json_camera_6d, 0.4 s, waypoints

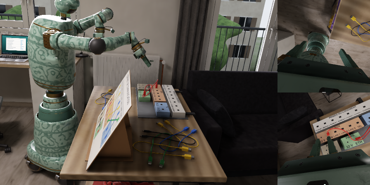R 67 -184 1587, 58 79 21, -14 35 -93, 24. L -267 -292 1666, -6 93 36, 3 36 -93, 110. Base. Camera 582, 6 -93 -36
{"right": {"position": [0.067, -0.184, 1.587], "rotation": [0.804, -0.507, -0.312, -0.141, 0.347, -0.927], "gripper": 0.024}, "left": {"position": [-0.267, -0.292, 1.666], "rotation": [0.998, 0.042, 0.051, 0.032, 0.363, -0.931], "gripper": 0.110}, "base": [0.000, 0.000, 0.000]}

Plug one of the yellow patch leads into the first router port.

{"right": {"position": [0.052, -0.177, 1.586], "rotation": [0.834, -0.416, -0.362, -0.232, 0.331, -0.915], "gripper": 0.034}, "left": {"position": [-0.267, -0.292, 1.668], "rotation": [0.998, 0.042, 0.051, 0.033, 0.362, -0.932], "gripper": 0.110}, "base": [0.000, 0.000, 0.000]}
